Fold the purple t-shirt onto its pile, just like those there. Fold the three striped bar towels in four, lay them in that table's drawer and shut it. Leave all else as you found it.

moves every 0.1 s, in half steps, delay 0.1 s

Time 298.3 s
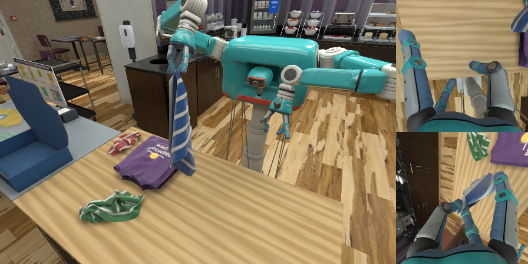C533 R481556416470585456586543526000t500493625i575500622m500505627r425500622e466534500 L570615416473592471405469491040t500527623i593500612m500474623r405500610e647559396

R519502489495516493500 L492498486489524505500e520496500
R521502488496514491500 L494498485489524505500
R519500489496514491500 L494498485488526504500
R521502488496516491500 L492498486490526503500
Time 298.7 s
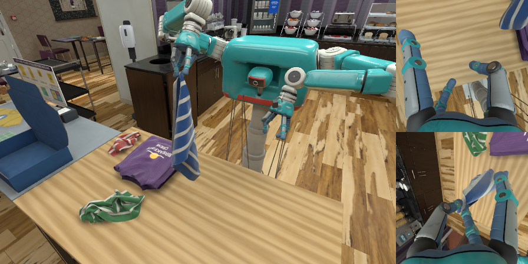C533 R485557413470585457591539515000t500493625i575500622m500505627r425500622e468534497 L568615412464588469407466512040t500527623i593500612m500474623r405500610e651559396

R520502486497516492500 L492496486488524504500
R520502486496516491500 L492498486486522505500
R521500488496518491500 L491498487486520505500
R521502488494522492500 L486498488483516504500
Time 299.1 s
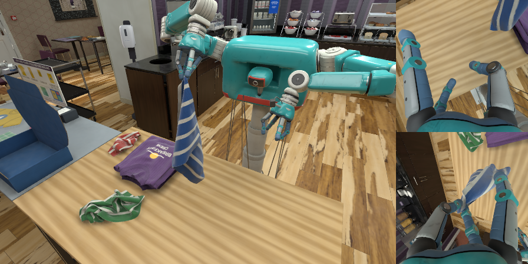C533 R489558410471586459594533502000t500493625i575500622m500505627r425500622e472534493 L566615409457584467411466531040t500527623i593500612m500474623r405500610e654559396

R522502487493524490500 L482498486479514505500
R524502485495524489500 L476498487477514506500
R523502484495524489500 L473498490479514505500
R524504483493524490500 L469498490479514505500
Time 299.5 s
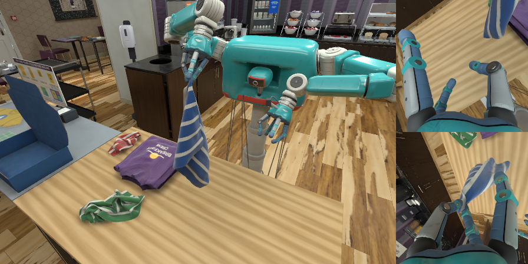C533 R494559406470587460595525483000t500493625i575500622m500505627r425500622e477534488 L561615405450577460417469545040t500527623i593500612m500474623r405500610e652561396

R526506484493524490500 L463498490479514505500
R526506484495526489500 L460498492479514505500e469506498
R527504483496526491500 L457500491476514505500
R529504482496524491500 L454498491477514506500
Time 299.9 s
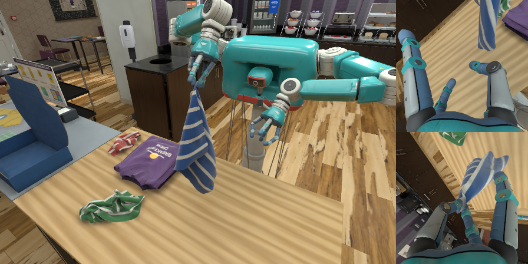C533 R499561403469587462592518466000t500493625i575500622m500505627r425500622e481535485 L553615403444569455422474557040t500527623i593500612m500474623r405500610e647563395

R529504482493524490500 L454498491479514505500
R529506482493524490500 L451498490479514505500
R529506482493524490500 L450498492479514505500
R527506483496522491500 L454498494479512505500
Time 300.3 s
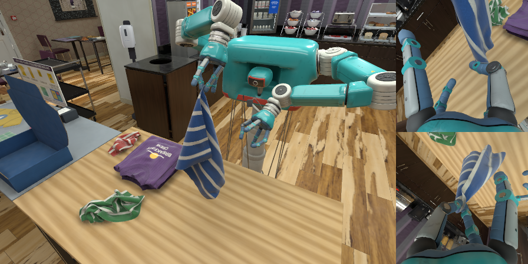C533 R505563398469588464584508447000t500493625i575500622m500505627r425500622e490536479 L541615400435558450431483570040t500527623i593500612m500474623r405500610e638567395

R526504484496520491500 L460498492482512506500
R522502489495516493500 L469498495487510502500
R515500494497510495500 L478498496491506501500
R509498499499506498500 L488498501494504502500
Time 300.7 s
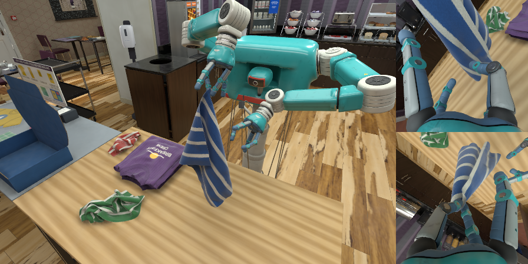C533 R510564395469589465578502437000t500493625i575500622m500505627r425500622e495536476 L533615398431551449436489576040t500527623i593500612m500474623r405500610e633569396

hold
R501496502
L501496502
hold
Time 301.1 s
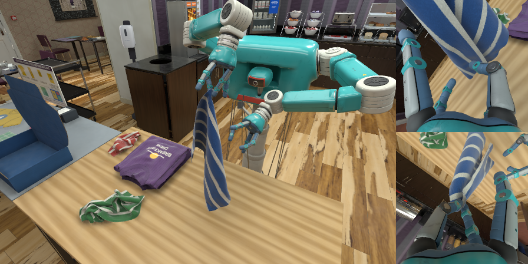C533 R510564394469589466577502436000t500493625i575500622m500505627r425500622e496536476 L533615398430550449437490577040t500527623i593500612m500474623r405500610e633569396

hold
L501496502
L501494502
hold
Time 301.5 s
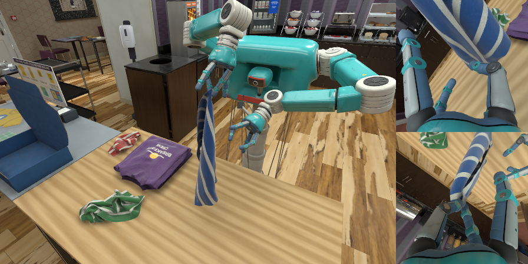C533 R510564394469589466577502436000t500493625i575500622m500505627r425500622e496536476 L533615398430550449437490577040t500527623i593500612m500474623r405500610e633569396

hold
L501498502
hold
hold
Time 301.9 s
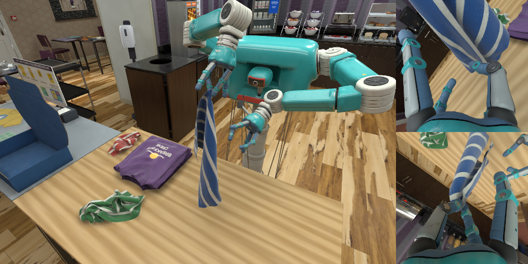C533 R510564394469589466577502436000t500493625i575500622m500505627r425500622e496536476 L533615398430550449437490577040t500527623i593500612m500474623r405500610e633569396

hold
hold
hold
hold
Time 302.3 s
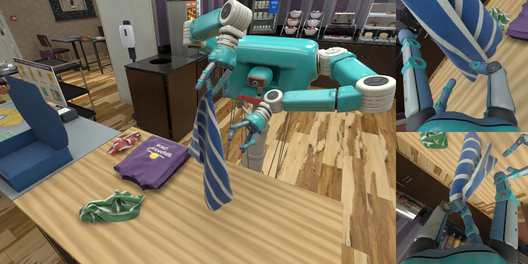C533 R510564394469589466577502436000t500493625i575500622m500505627r425500622e496536476 L533615398430550449437490577040t500527623i593500612m500474623r405500610e633569396

hold
hold
hold
hold
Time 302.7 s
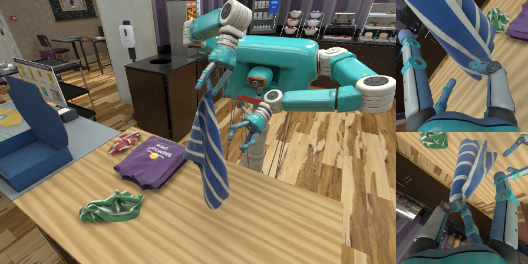C533 R510564394469589466577502436000t500493625i575500622m500505627r425500622e496536476 L533615398430550449437490577040t500527623i593500612m500474623r405500610e633569396

hold
hold
hold
hold
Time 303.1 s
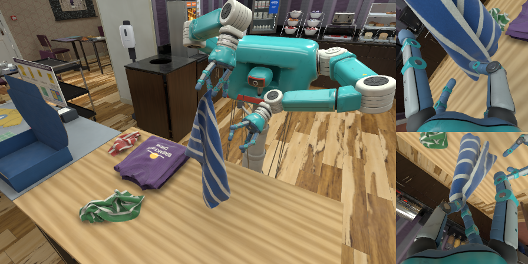C533 R510564394469589466577502436000t500493625i575500622m500505627r425500622e496536476 L533615398430550449437490577040t500527623i593500612m500474623r405500610e633569396

hold
hold
hold
hold
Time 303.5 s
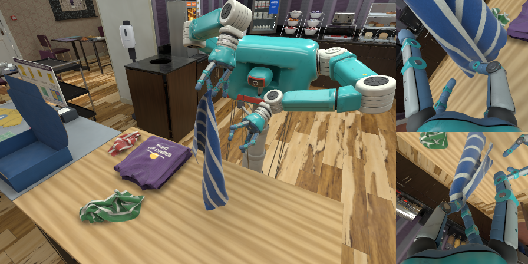C533 R510564394469589466577502436000t500493625i575500622m500505627r425500622e496536476 L533615398430550449437490577040t500527623i593500612m500474623r405500610e633569396

hold
hold
hold
hold
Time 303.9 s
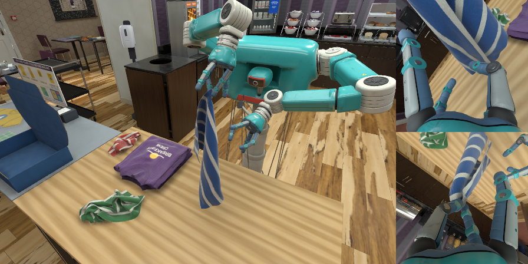C533 R510564394469589466577502436000t500493625i575500622m500505627r425500622e496536476 L533615398430550449437490577040t500527623i593500612m500474623r405500610e633569396

hold
hold
hold
hold
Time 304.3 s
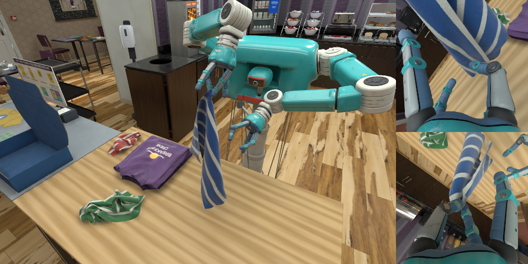C533 R510564394469589466577502436000t500493625i575500622m500505627r425500622e496536476 L533615398430550449437490577040t500527623i593500612m500474623r405500610e633569396

hold
hold
hold
hold
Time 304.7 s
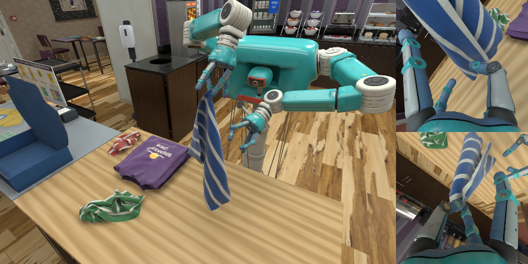C533 R510564394469589466577502436000t500493625i575500622m500505627r425500622e496536476 L533615398430550449437490577040t500527623i593500612m500474623r405500610e633569396

hold
hold
hold
hold
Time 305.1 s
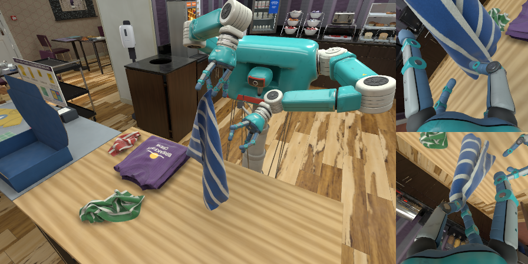C533 R510564394469589466577502436000t500493625i575500622m500505627r425500622e496536476 L533615398430550449437490577040t500527623i593500612m500474623r405500610e633569396

hold
hold
hold
hold
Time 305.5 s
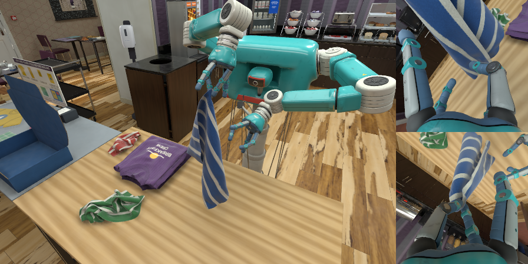C533 R510564394469589466577502436000t500493625i575500622m500505627r425500622e496536476 L533615398430550449437490577040t500527623i593500612m500474623r405500610e633569396

hold
hold
hold
hold
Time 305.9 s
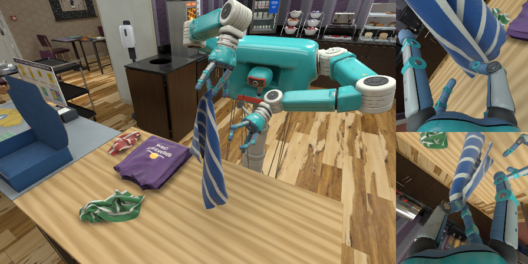C533 R510564394469589466577502436000t500493625i575500622m500505627r425500622e496536476 L533615398430550449437490577040t500527623i593500612m500474623r405500610e633569396

hold
hold
hold
hold
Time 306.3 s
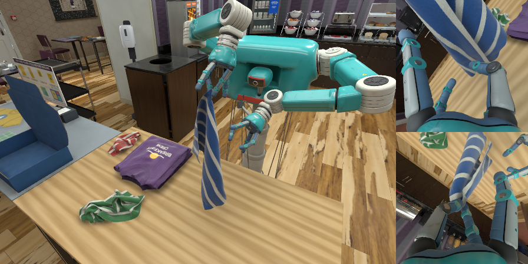C533 R510564394469589466577502436000t500493625i575500622m500505627r425500622e496536476 L533615398430550449437490577040t500527623i593500612m500474623r405500610e633569396

hold
hold
hold
hold
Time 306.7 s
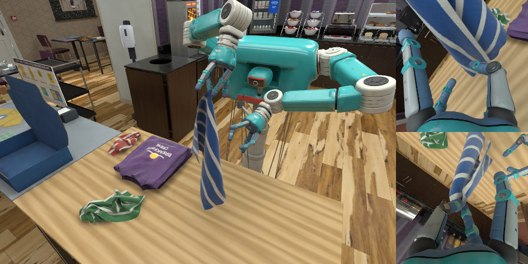C533 R510564394469589466577502436000t500493625i575500622m500505627r425500622e496536476 L533615398430550449437490577040t500527623i593500612m500474623r405500610e633569396

hold
hold
hold
hold
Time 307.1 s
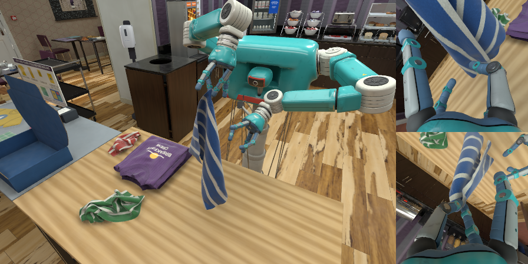C533 R510564394469589466577502436000t500493625i575500622m500505627r425500622e496536476 L533615398430550449437490577040t500527623i593500612m500474623r405500610e633569396

hold
hold
hold
hold
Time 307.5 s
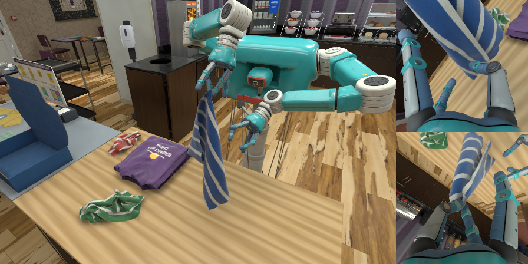C533 R510564394469589466577502436000t500493625i575500622m500505627r425500622e496536476 L533615398430550449437490577040t500527623i593500612m500474623r405500610e633569396

hold
hold
hold
hold
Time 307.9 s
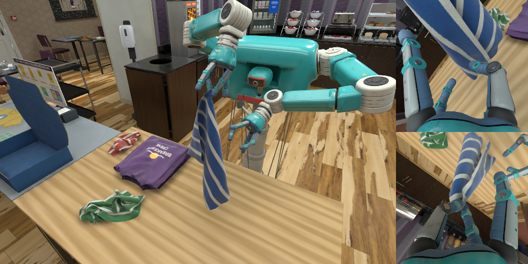C533 R510564394469589466577502436000t500493625i575500622m500505627r425500622e496536476 L533615398430550449437490577040t500527623i593500612m500474623r405500610e633569396

hold
hold
hold
hold
hold
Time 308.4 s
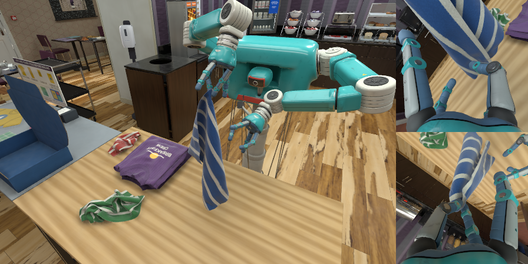C533 R510564394469589466577502436000t500493625i575500622m500505627r425500622e496536476 L533615398430550449437490577040t500527623i593500612m500474623r405500610e633569396

hold
hold
hold
hold
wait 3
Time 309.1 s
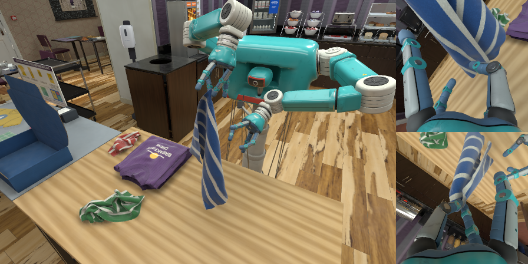C533 R510564394469589466577502436000t500493625i575500622m500505627r425500622e496536476 L533615398430550449437490577040t500527623i593500612m500474623r405500610e633569396

hold
L502496503501498502500
R508494504 L515494507507494500500
R515492507 L528490512513490498500
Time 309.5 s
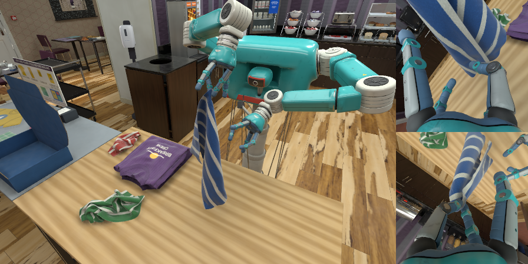C533 R510564395469589466577502436000t500493625i575500622m500505627r425500622e496536476 L534615399431551449435488575040t500527623i593500612m500474623r405500610e634569396

R520488508 L542486517520486498500e516478498
R524488510 L548484522526482499500e525478497
R524488510 L551482520526480499500
R524486510 L550484518525480497500
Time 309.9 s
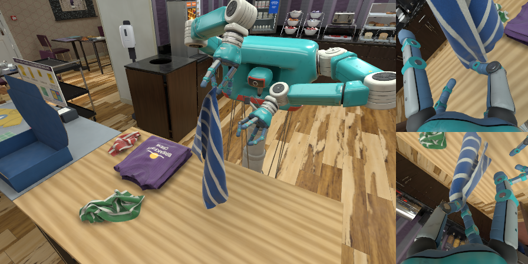C533 R515562396469589466577502436000t500493625i575500622m500505627r425500622e498535475 L543612402438561450426476563040t500527623i593500612m500474623r405500610e639565395

R523490511 L550488518527480496500
R521488509 L549486517528480497500
R521488509 L548486515526480499500
R521488509 L545488512526480499500
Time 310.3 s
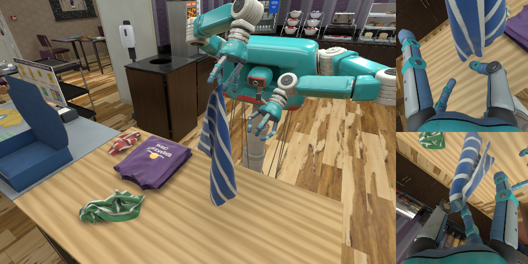C533 R519560398469589466577502436000t500493625i575500622m500505627r425500622e500533475 L554610406446571455418467546040t500527623i593500612m500474623r405500610e646562395

R521488509 L542490507528480497500
R521490509 L540490504528480497500
R521490509499498498500 L539492499528480497500
R520490508 L537494496526480499500
